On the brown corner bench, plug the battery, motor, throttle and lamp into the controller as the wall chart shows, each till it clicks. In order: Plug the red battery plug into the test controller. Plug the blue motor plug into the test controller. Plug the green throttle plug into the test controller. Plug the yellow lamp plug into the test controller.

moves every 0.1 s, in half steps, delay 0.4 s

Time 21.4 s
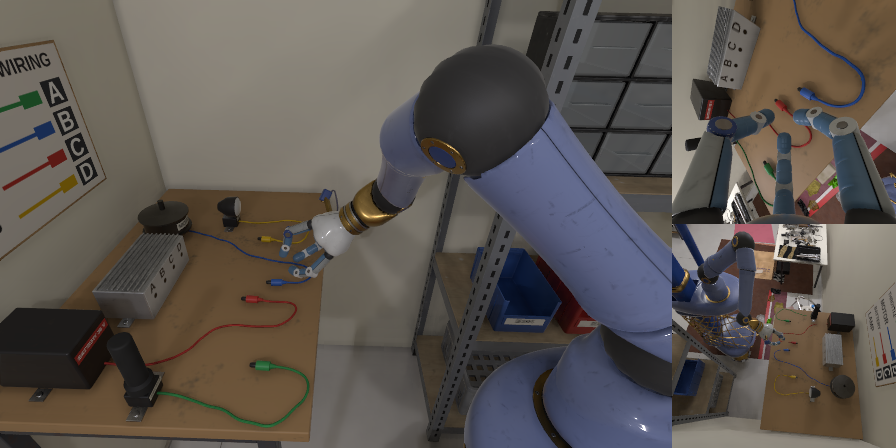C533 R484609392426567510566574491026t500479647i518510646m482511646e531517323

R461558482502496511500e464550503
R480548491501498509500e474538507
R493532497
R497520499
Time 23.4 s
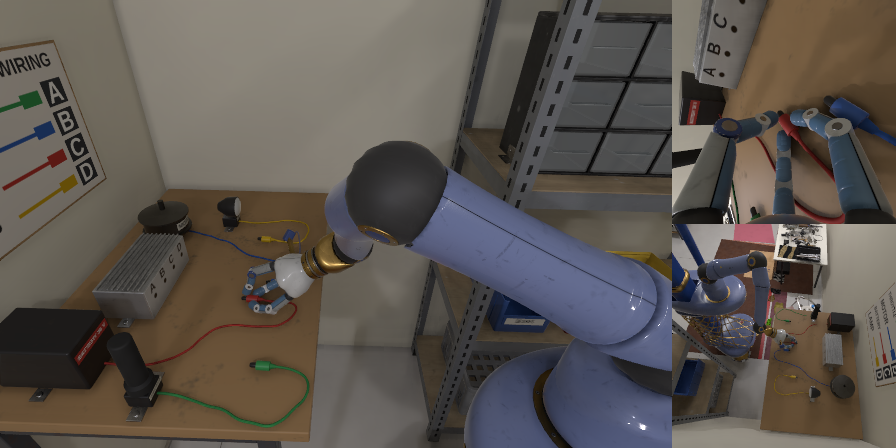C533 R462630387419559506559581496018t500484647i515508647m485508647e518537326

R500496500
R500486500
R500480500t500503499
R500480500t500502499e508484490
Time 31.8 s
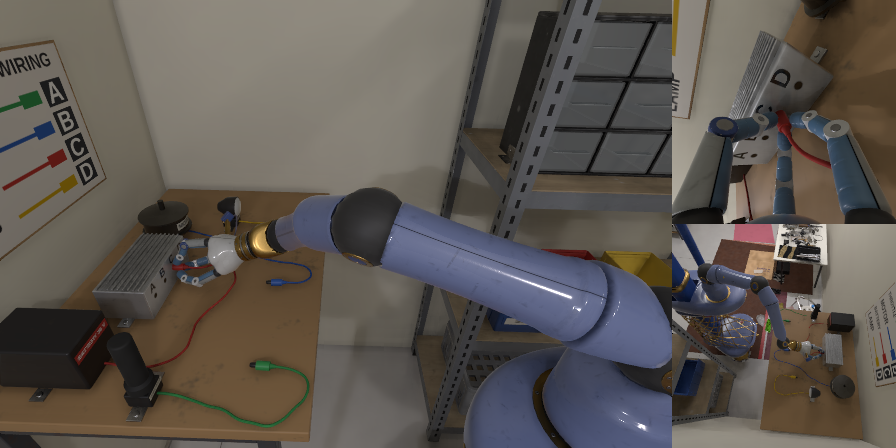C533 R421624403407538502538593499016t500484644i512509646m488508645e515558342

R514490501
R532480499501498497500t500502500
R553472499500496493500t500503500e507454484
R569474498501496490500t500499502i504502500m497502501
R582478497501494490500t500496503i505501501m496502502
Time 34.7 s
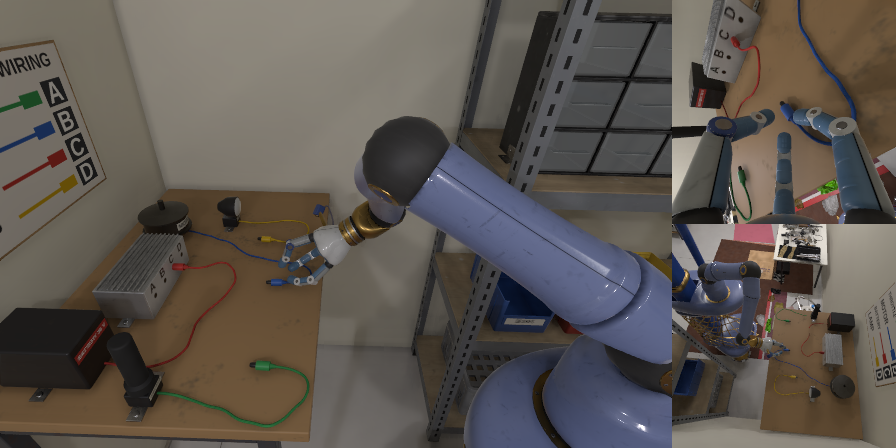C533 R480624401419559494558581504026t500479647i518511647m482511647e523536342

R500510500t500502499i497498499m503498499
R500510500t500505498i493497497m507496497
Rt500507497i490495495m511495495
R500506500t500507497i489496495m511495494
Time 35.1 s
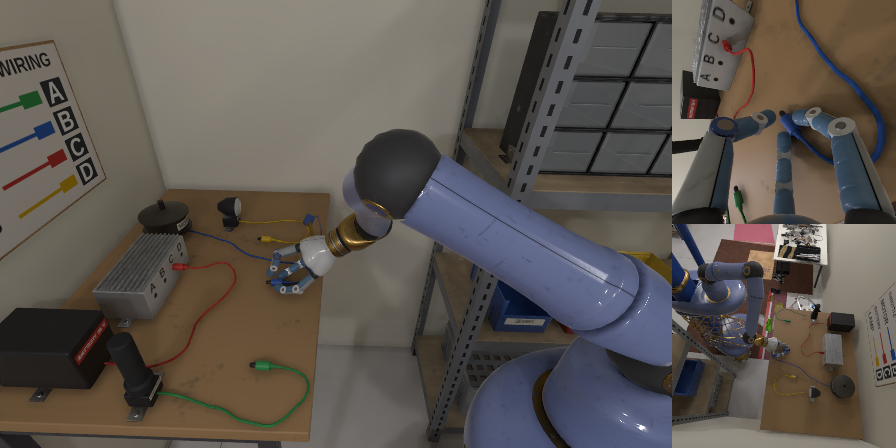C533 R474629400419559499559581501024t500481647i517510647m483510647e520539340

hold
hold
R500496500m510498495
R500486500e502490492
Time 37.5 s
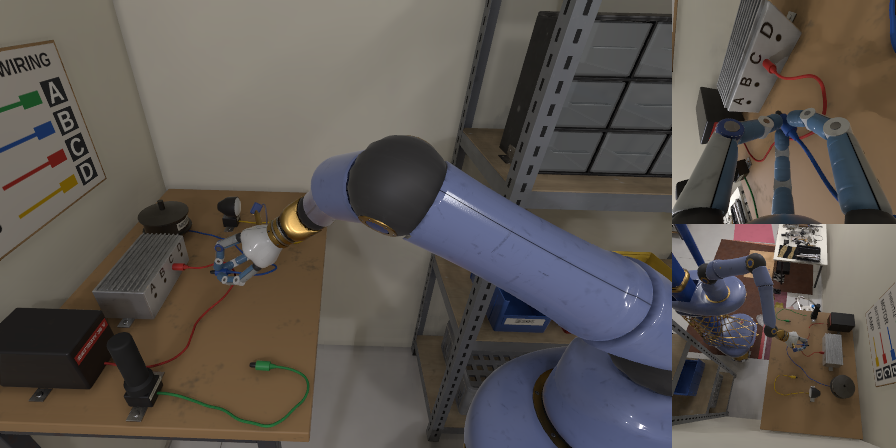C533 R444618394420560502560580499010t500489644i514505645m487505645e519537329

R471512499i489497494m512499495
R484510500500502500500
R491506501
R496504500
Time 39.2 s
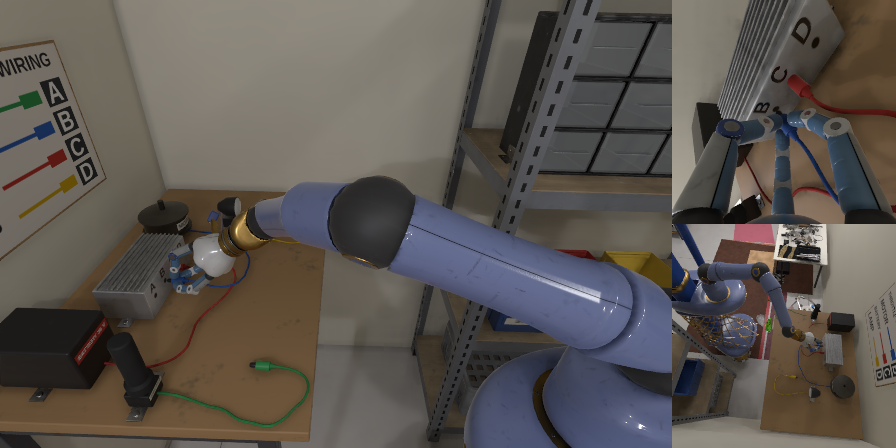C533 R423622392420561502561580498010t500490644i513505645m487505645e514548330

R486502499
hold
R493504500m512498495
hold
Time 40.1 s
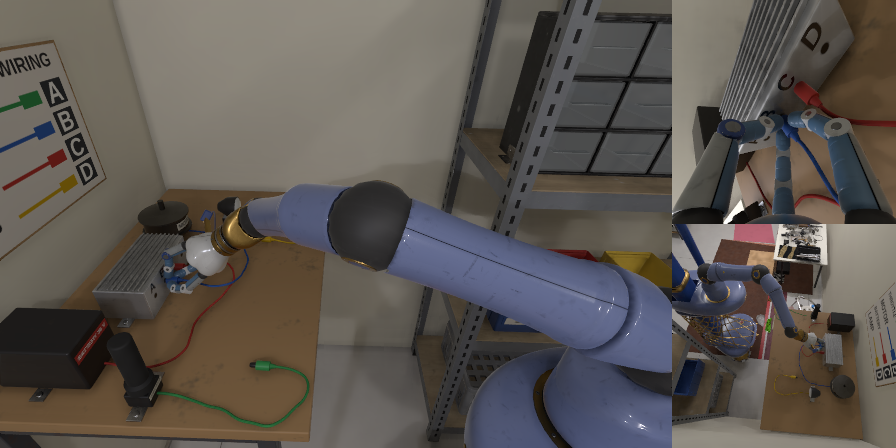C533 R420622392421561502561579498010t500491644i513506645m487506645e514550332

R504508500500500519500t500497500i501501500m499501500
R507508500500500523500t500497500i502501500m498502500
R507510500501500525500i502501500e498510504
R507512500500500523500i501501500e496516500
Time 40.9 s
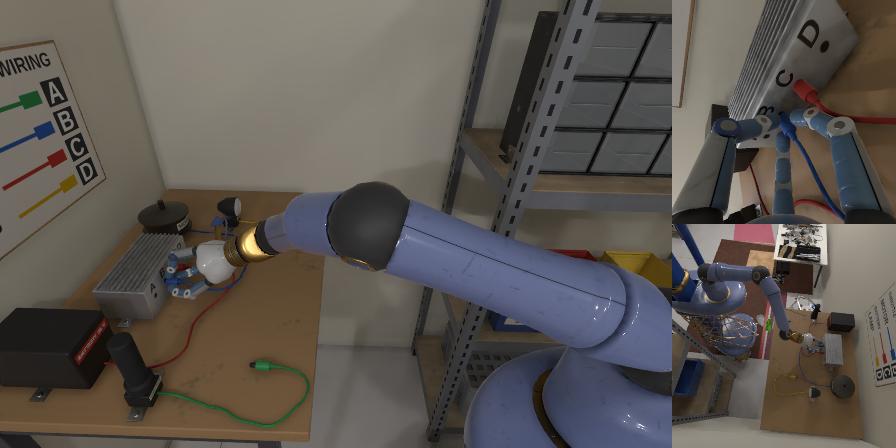C533 R421623392411545502545589499018t500487644i516508645m483508646e514551333

Rt500498500i496498500m505498500
Ri495497500m501500500
Ri495497500
R500504500t500501500i499500499m502499499
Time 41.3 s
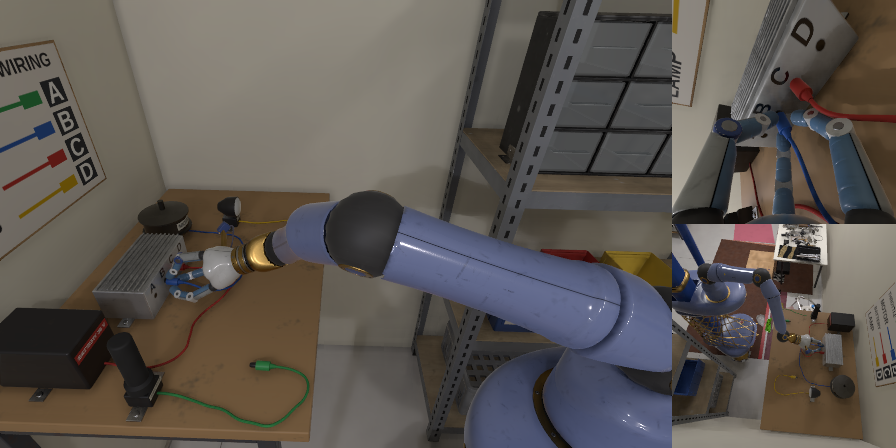C533 R422624392407538502538593499018t500485647i515509647m485508647e513554333

Rt500508497i492496495m510494495
Rt500513494i486492490m517491490
R500500500t500518491i479488486m522488486
Rt500518491i479488486m522488486
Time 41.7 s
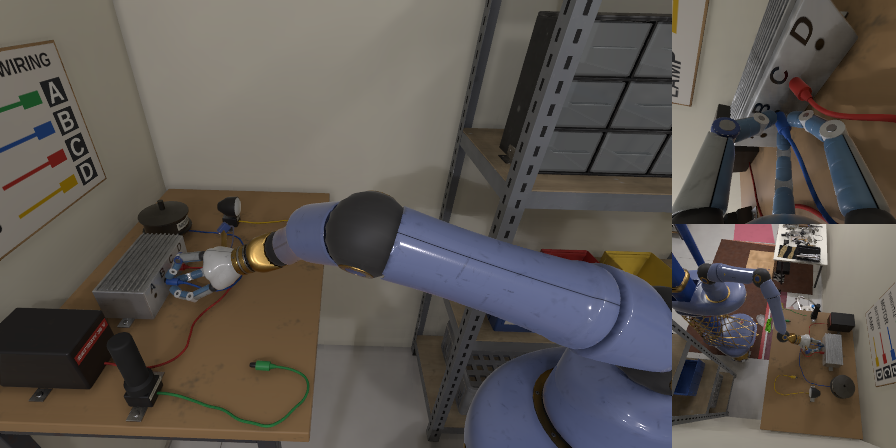C533 R422624392407538502538593499016t500482647i512506647m486508647e513554333

Rt500517491i479489486
R497500499
R495500499
R490500499
R486502499501500502500t500518490i477487483m524486483
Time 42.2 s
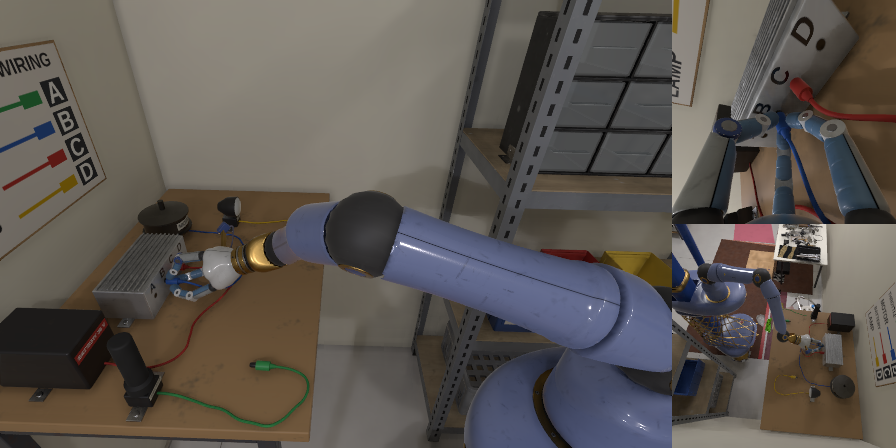C533 R421624392407538502538593499011t500485646i510505646m488507646e513554333

R480502498t500520488i474485480m527484480
R477502497t500522487i472484478m529482477
R475502497
R476502498
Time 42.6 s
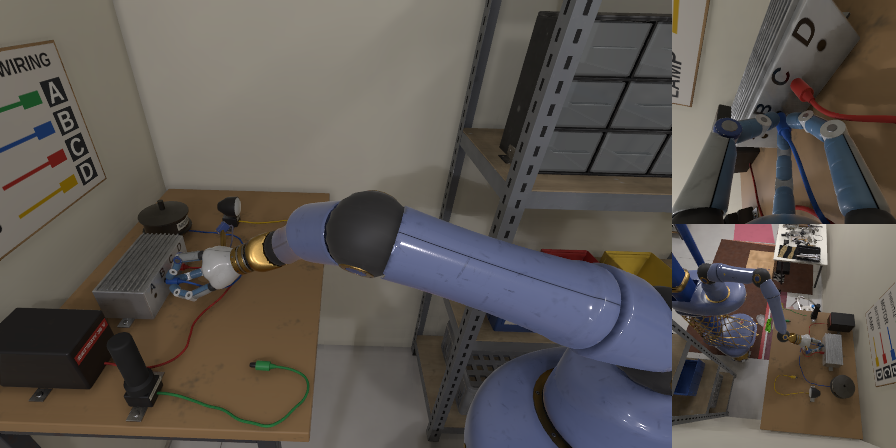C533 R421624392407538502538593499011t500486645i510506646m488507646e513554334

R479502496i472483477
hold
hold
R493502497
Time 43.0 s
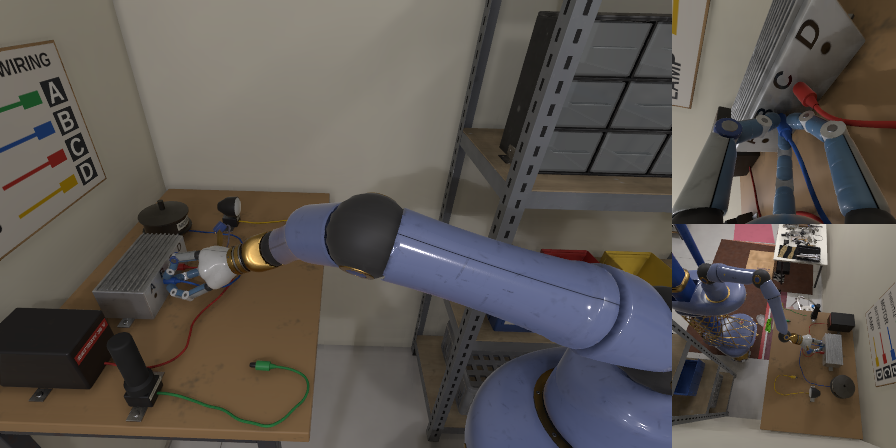C533 R419624392407537502537593499010t500487645i510506645m489508646e513555334

R505502497i472483478m528481478
R508502498t500514492i479488485m521486485
Rt500502498i495497496m506495496
R505502497t500494501i506504501m494502501
R506502499t500493501i508506501m492504501
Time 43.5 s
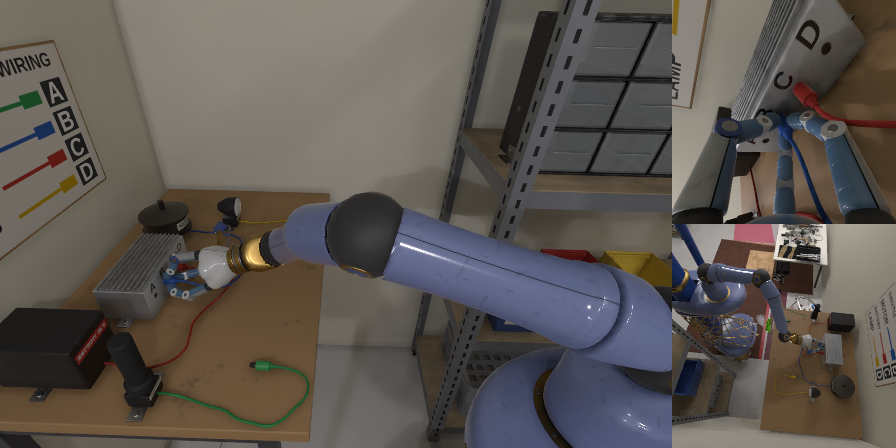C533 R419624392407537502537593499010t500487645i510506645m489508646e513555334

R506500499t500494501i508506501m492504501
R505500501t500497501i504503501m496502501
hold
Rt500501500i499499500
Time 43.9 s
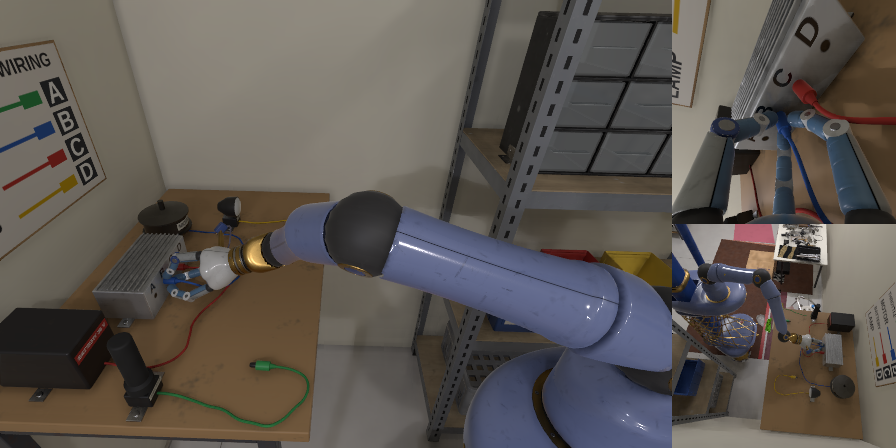C533 R420624392407537502537593499015t500483645i513506646m488507646e513554334

Rm501500500
hold
R503502498
R515492493499500498500
R529480487500500496500e505464478
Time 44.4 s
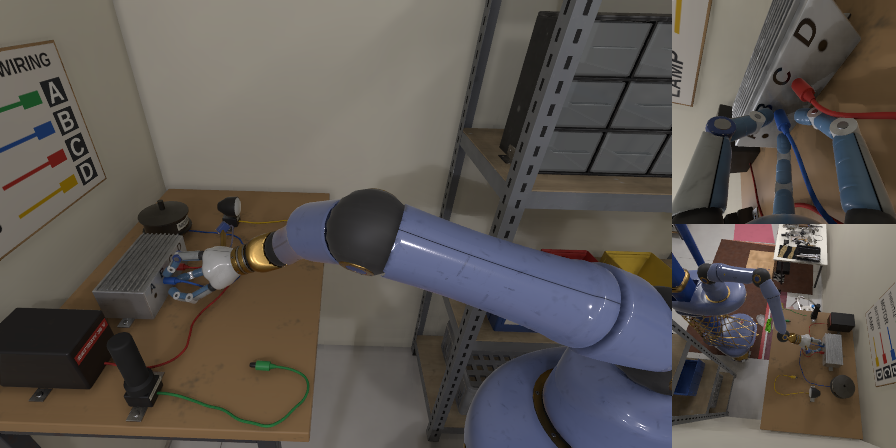C533 R421624392407537502537593500028t500478647i519511647m481511647e513554334

R550474475500500493500e511446463
R565476461500500493500e515436456
R577480449499500491500e520430453
R583486443499498491500e525432452
R583490440498498489500e528436453
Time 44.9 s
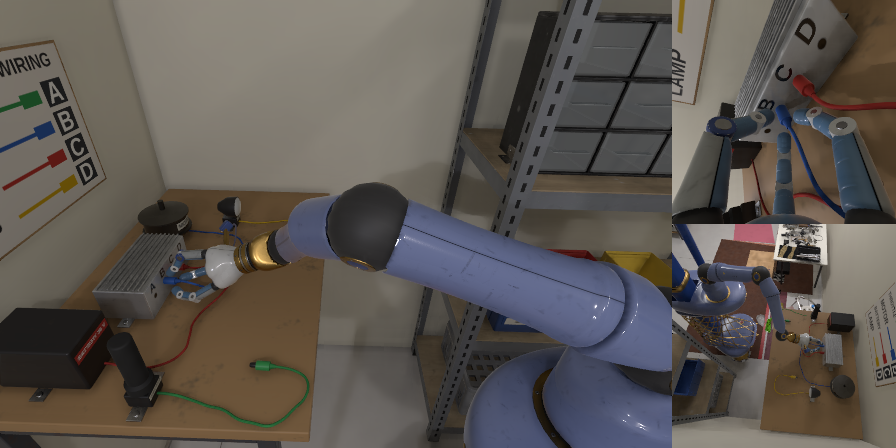C533 R424622390408538502538592499027t500479647i518511647m482511647e514550332

R583494440500498488500
R581498437500498488500
R581500437499500491500
R582504439499500491500e534454459
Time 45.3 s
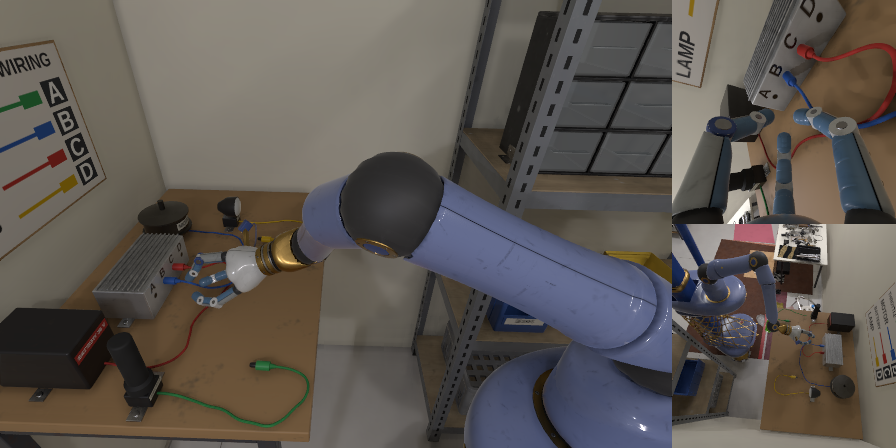C533 R440617381410543503543590499027t500479647i518510647m482511647e517537322

R582508439498498489500e533460462
R581512437500498488500
R577516437500498488500
R566520446499498491500
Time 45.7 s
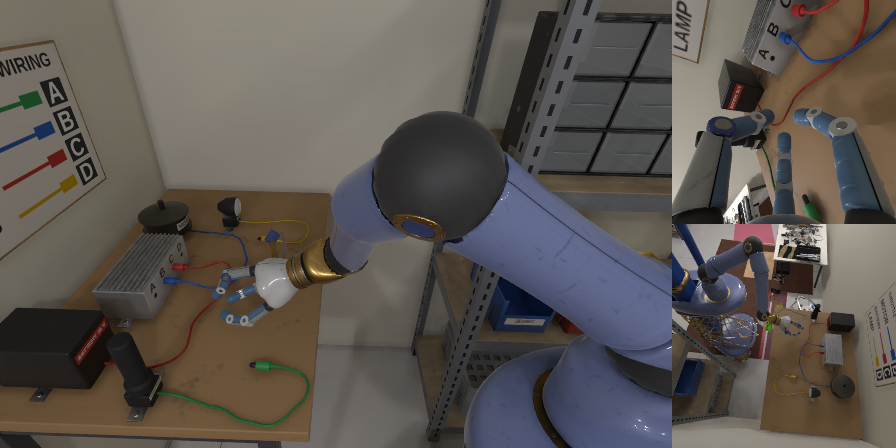C533 R457616368413549503549587499027t500479647i518510647m482511647e524526313

R554522458499500494500
R537524473499500494500
R522522482
R511518491
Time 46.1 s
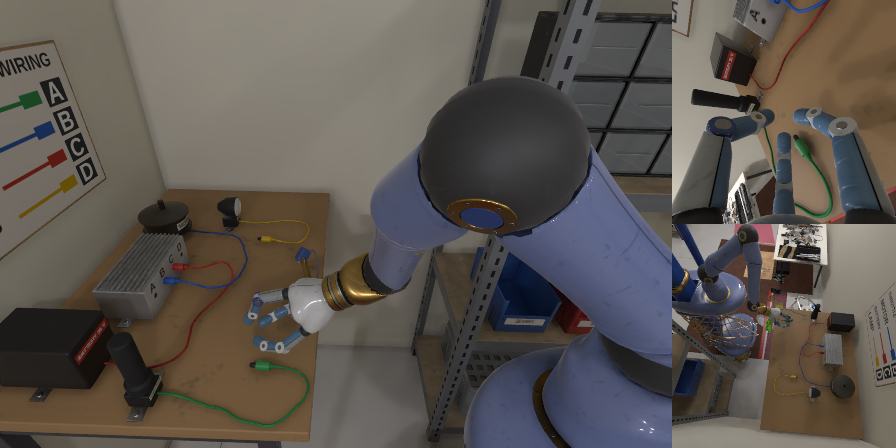C533 R474618355417555503555583499027t500479647i518510647m482511647e530519305

R504512495
hold
hold
R501504502
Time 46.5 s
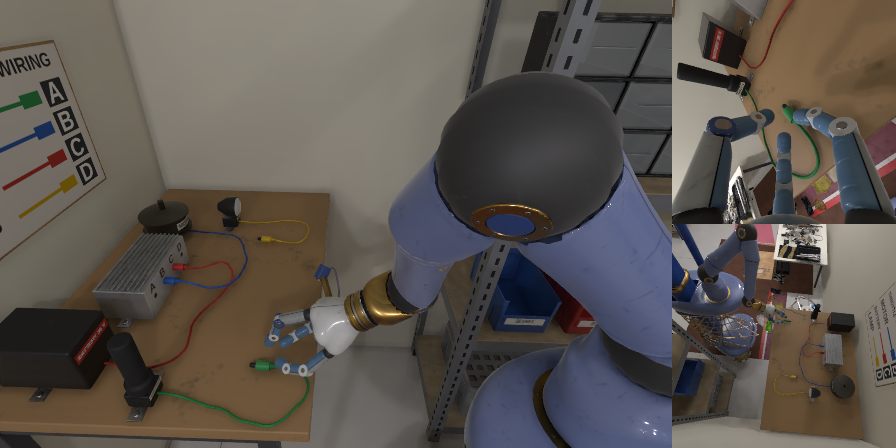C533 R482622349418558503558582498027t500479647i518510647m482511647e531519303

hold
hold
hold
R490506499
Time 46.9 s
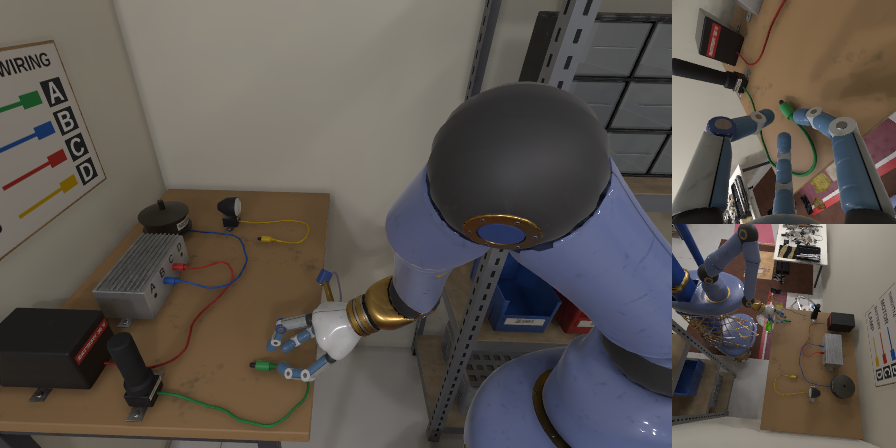C533 R482623348419558502558581498027t500479647i518510647m482511647e530520302

R480510498502502499500
R471516499501504497500e494510483
R468520498499506498500
R471522499
R480520498501504502500t500503500i497499500m503498500
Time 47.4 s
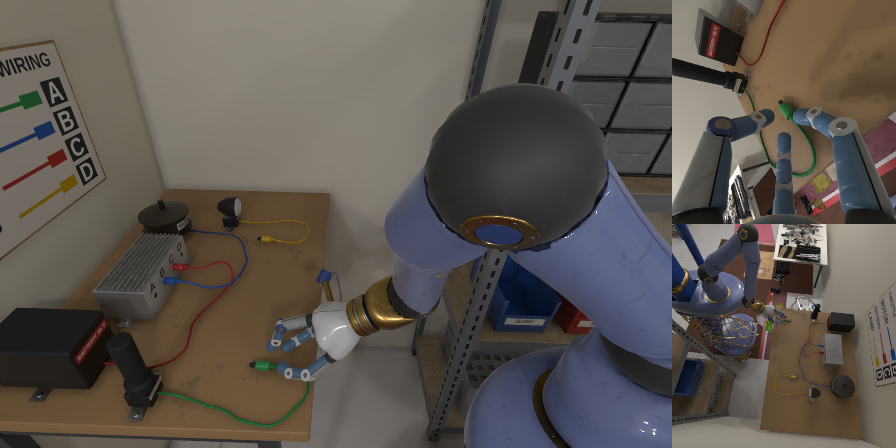C533 R482624348419558502558581498027t500479647i518510647m482511647e529520302

R492516498t500505500i495497500m505497500
R497514499t500505500
R500512500t500502499i497498498m504498498
R500510500t500505498i493496496m507496496
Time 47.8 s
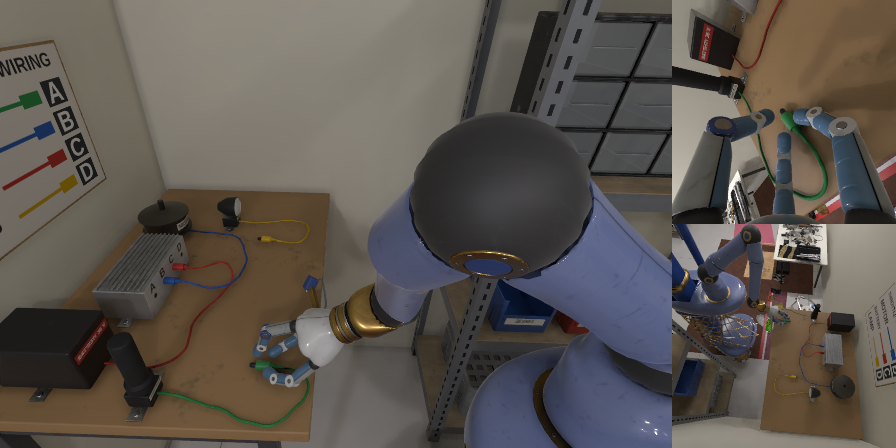C533 R476627348419559504559581496027t500479647i518510647m482511647e527524300

R500508500t500507496i489495494m511495494
Rt500507497i489496495m512495495
Rm511496495
Rm511497495
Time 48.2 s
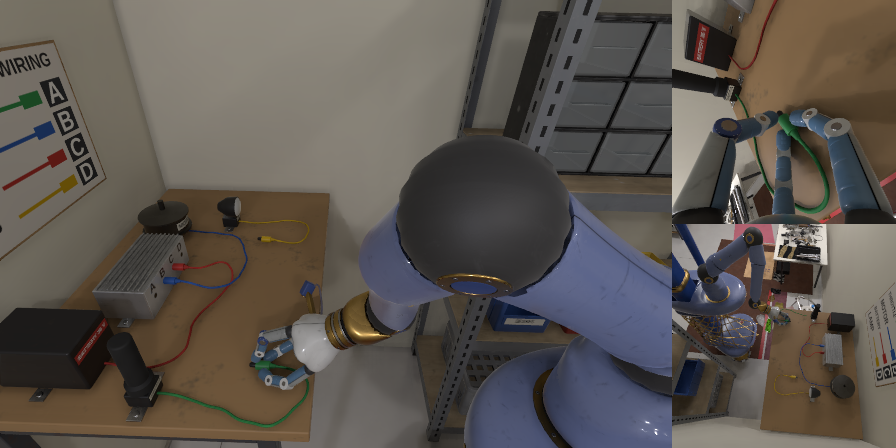C533 R475630348419558506558581496017t500484646i515507646m485507647e525526299

R500494500t500502499i489497495
R500486500
R500482500
R500482500
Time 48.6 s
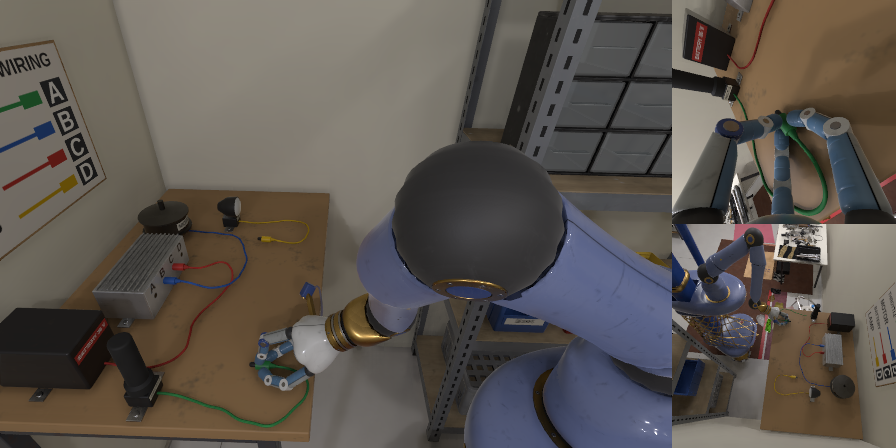C533 R475631348419559506558581496011t500489644i514505645m487504645e525527299

R500488500
Rm512498494
hold
hold
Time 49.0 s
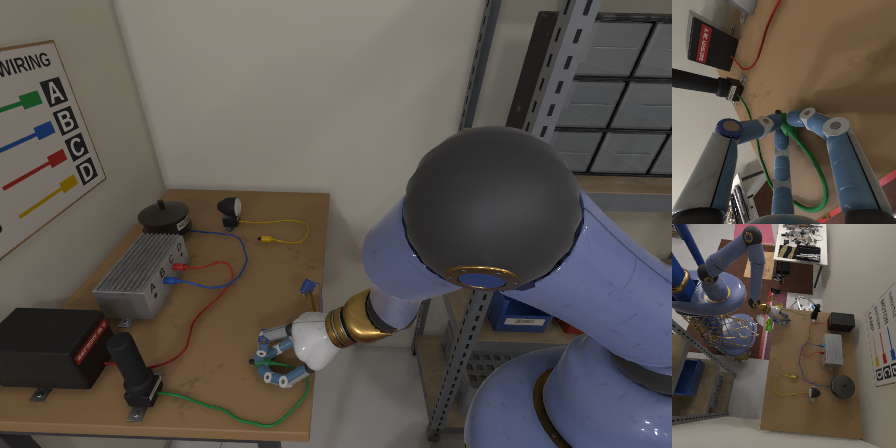C533 R475628348419558506558581496010t500489644i514505645m487504645e526524299

R487490510i489498495m511498495
R471478522499498498500
R451472539
R434472554i488498495
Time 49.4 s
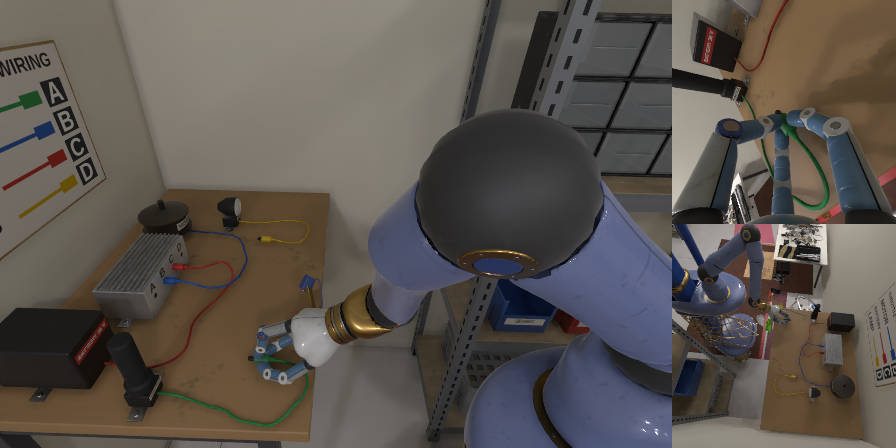C533 R475626348419559506558581496010t500489644i514504645m487504645e528523299

R422476564502498499500e492506533
R416482567m512498495
R414492566
R412498567500500500500
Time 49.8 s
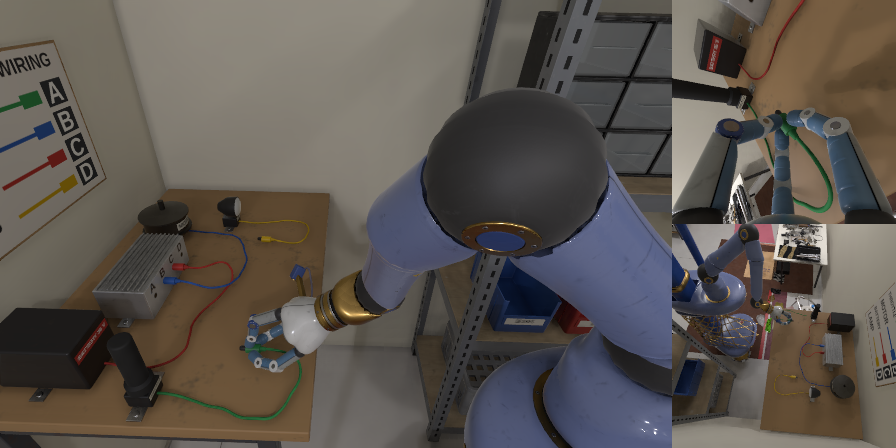C533 R469622352419559505559581496010t500489644i514504645m487504645e529520302

R410504564500498500500
R411510558500498500500e468552543
R418514547m512498494
R431518532500500500500
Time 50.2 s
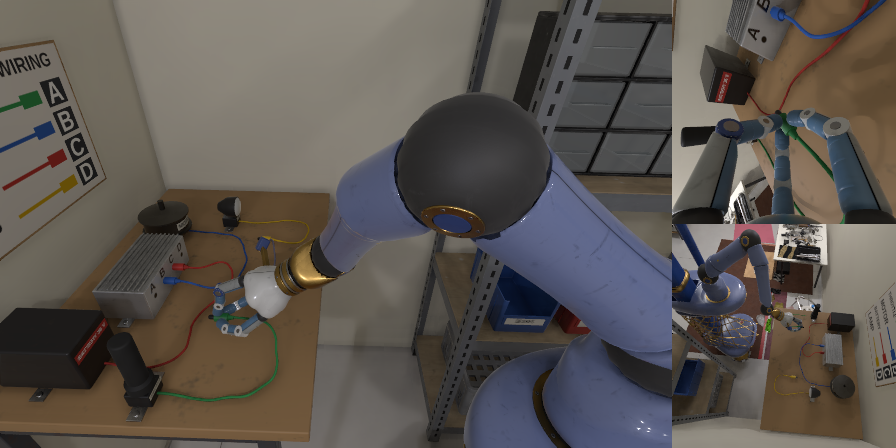C533 R452618365420560504560580498010t500489644i514505645m487505645e525524311

R450516518
R467514511t500501500
R480510502
R488508500
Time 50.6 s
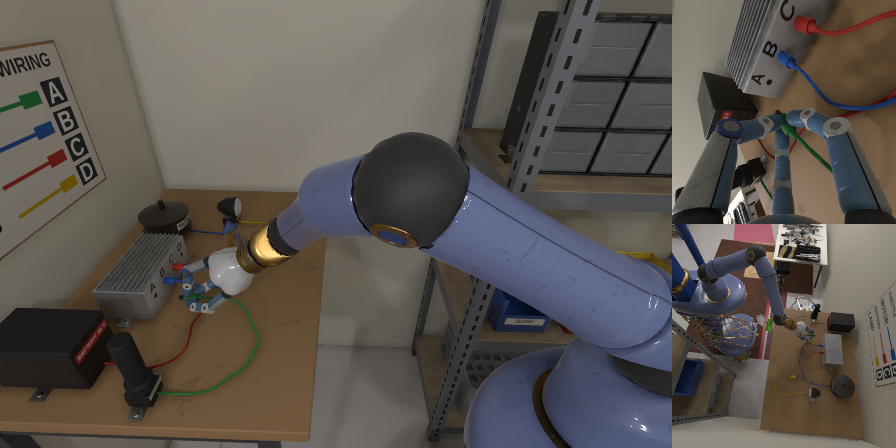C533 R436619377421561502561579498010t500489644i514505645m487505645e519534321

Ri487499494
hold
R500502500
hold
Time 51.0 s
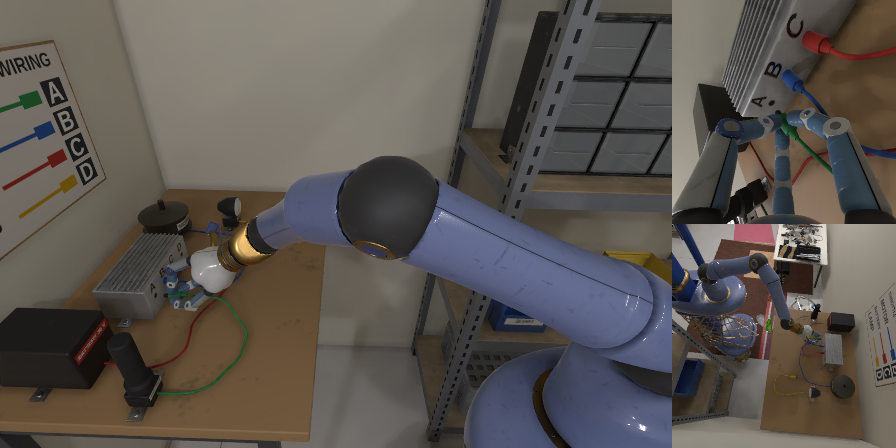C533 R426622381421561502561579499010t500489644i514505645m487505645e516540324

hold
hold
R498502501
R496502500
R493502500
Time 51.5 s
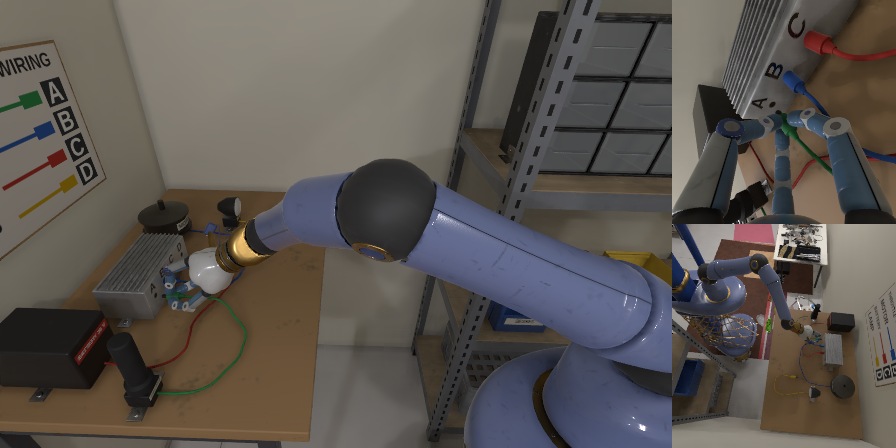C533 R425622381421561502561579498010t500489644i514505645m487505645e516541324

R491502501
R489502502m513498494
R487500501
R488500500
R488502500
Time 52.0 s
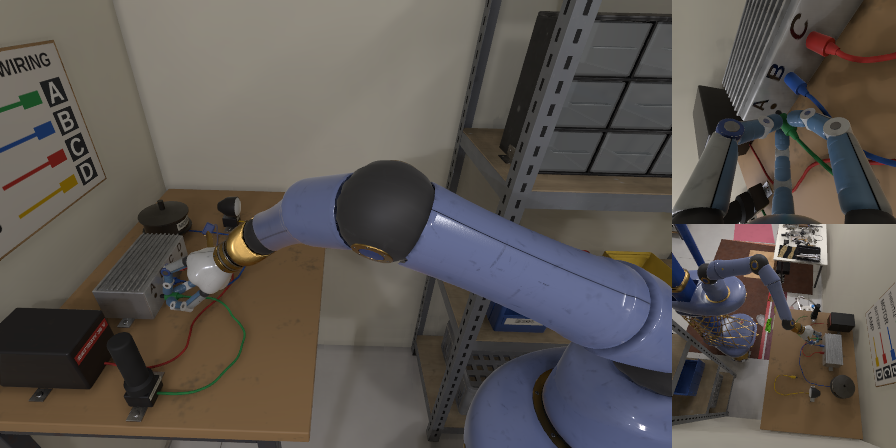C533 R424622381421561502561579498010t500489644i514505645m487505645e516541325

R488502500
R488502500
R488502500i488498495
R490502499
